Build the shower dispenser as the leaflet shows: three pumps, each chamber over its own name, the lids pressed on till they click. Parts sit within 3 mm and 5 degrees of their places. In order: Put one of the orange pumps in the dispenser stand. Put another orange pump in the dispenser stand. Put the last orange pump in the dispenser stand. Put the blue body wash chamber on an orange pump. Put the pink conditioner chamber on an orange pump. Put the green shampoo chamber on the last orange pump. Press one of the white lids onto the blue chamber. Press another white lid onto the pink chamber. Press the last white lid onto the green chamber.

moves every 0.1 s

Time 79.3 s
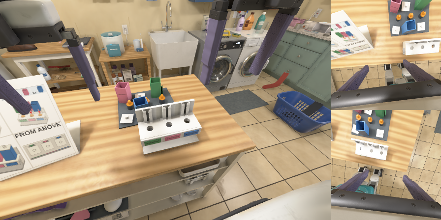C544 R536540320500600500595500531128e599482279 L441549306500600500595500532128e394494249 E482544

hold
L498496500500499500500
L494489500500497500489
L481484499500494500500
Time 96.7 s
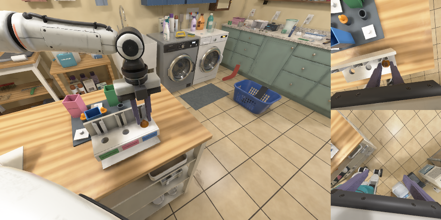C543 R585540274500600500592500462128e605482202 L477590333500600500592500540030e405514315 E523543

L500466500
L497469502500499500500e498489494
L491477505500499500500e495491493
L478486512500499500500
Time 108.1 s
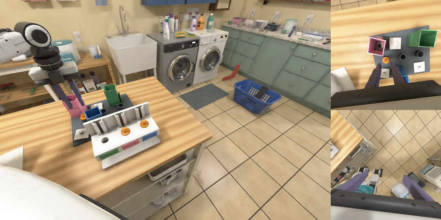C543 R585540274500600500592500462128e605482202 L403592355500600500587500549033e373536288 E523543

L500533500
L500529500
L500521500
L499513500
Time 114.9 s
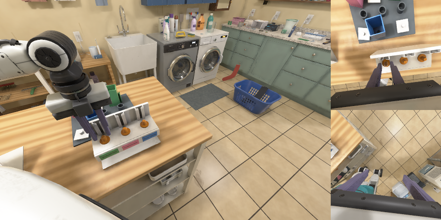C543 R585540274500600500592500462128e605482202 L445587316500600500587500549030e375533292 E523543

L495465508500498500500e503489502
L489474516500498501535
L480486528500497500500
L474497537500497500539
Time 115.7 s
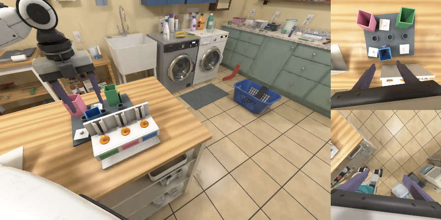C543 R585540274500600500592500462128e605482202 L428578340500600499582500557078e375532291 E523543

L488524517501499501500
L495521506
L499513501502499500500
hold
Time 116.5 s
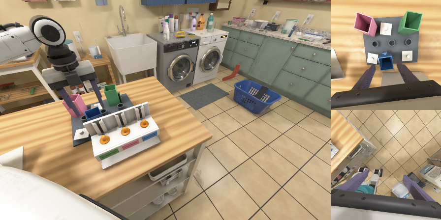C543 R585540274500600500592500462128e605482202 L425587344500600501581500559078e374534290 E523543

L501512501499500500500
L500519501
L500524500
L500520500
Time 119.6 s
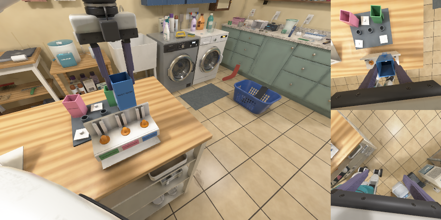C543 R585540274500600500592500462128e605482202 L467554336499600500586501550055e401510310 E523543

L537511492500502499500e523495511
L522516496e512501507
L508517499e502504503
L500511500
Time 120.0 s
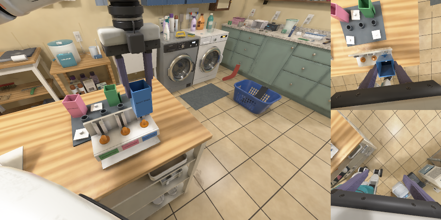C543 R585540274500600500592500462128e605482202 L478560334500600500587501549055e407509314 E523543

L499504500
hold
hold
hold
L499503500
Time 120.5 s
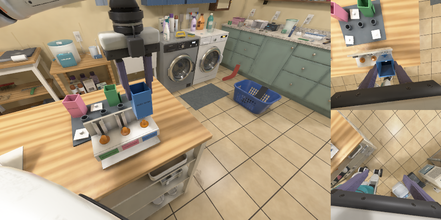C543 R585540274500600500592500462128e605482202 L478562334500600500587500549055e407509314 E523543

L499506500
L499507500
L500508500
L500510500
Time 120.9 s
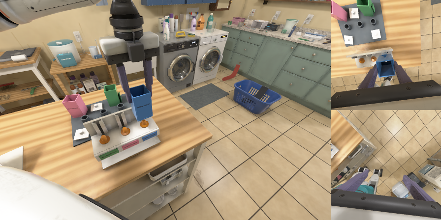C543 R585540274500600500592500462128e605482202 L477564334500600500587500549055e406511314 E523543

L500512500
L500516500
L500519500
L500518500
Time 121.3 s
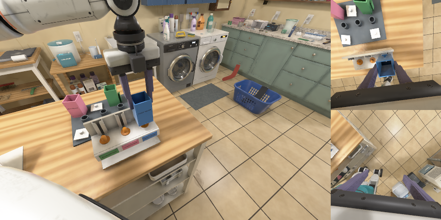C543 R585540274500600500592500462128e605482202 L477572334500600500587500549055e405514315 E523543

L500514500
L500512500
L500509500
L500505500
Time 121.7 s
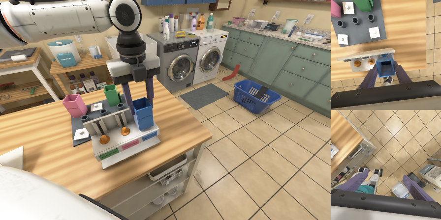C543 R585540274500600500592500462128e605482202 L477577334500600499587500549055e405516315 E523543

hold
hold
L500500500500500500513
hold
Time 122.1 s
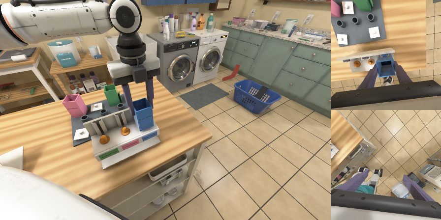C543 R585540274500600500592500462128e605482202 L477578334500600500587500549057e405516315 E523543

hold
hold
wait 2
L500492500
L500483500
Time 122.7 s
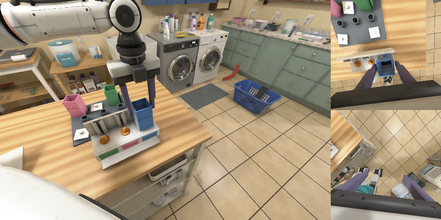C543 R585540274500600500592500462128e605482202 L477576334500600499587500549068e405516315 E523543

L497477501500502499500
L492476503500505500500e495491494
L481481508500511500500
L470489512500516500500
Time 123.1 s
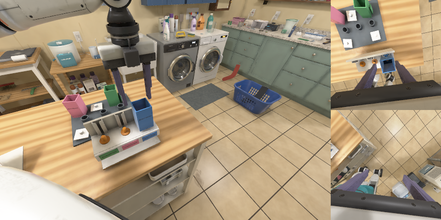C543 R585540274500600500592500462128e605482202 L475568335501600500590499543068e402513313 E523543

L465495514500517500500
L465498513500518500500
L467499513500518501500
L468500513500518501503
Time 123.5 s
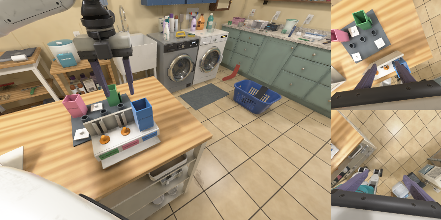C543 R585540274500600500592500462128e605482202 L460565341501600500598499518068e393518308 E523543

L469501512501518501500
L470501512501518501504
L471501512500518500500e488505490
L471501511500519500506
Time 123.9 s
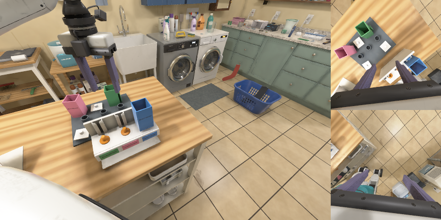C543 R585540274500600500592500462128e605482202 L446566346501600500599499490072e387522304 E523543

L471501511501519501500
L471502512500518501500
L471502512500518500500
L471502511500518500500
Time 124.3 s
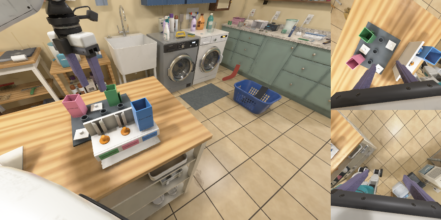C543 R585540274500600500592500462128e605482202 L431566352501600499591499459074e383525300 E523543

L472503511501518501500
L472503511501518501503
L471504511500518501500
L471505511500518500500
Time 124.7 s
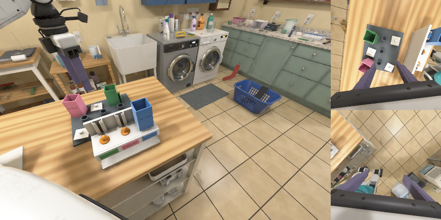C543 R585540274500600500592500462128e605482202 L419568357500600500576499435074e381528298 E523543

L471505512501518500500
L471506512501518501500
L471508512500519501500
L470509512500519500500e498499497
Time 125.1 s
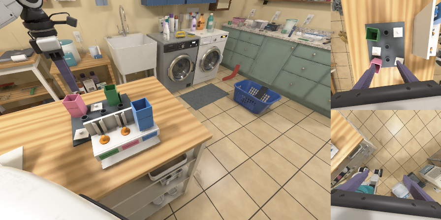C543 R585540274500600500592500462128e605482202 L407570361500600500558499419077e379529297 E523543

L469512512501518500500
L470515512501518501500
L474522511501518501500
L478527509501517500500
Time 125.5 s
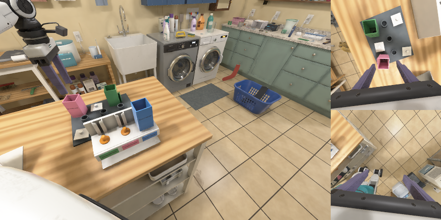C543 R585540274500600500592500462128e605482202 L393578367500600500530500405077e379530296 E523543

L486526505500513500500
L495521502500508501500
L500512501501503501500
L501505500
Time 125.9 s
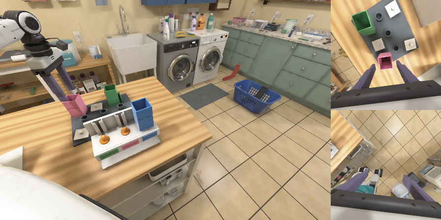C543 R585540274500600500592500462128e605482202 L389587368500600500517500401077e378532295 E523543

hold
hold
hold
L500505500
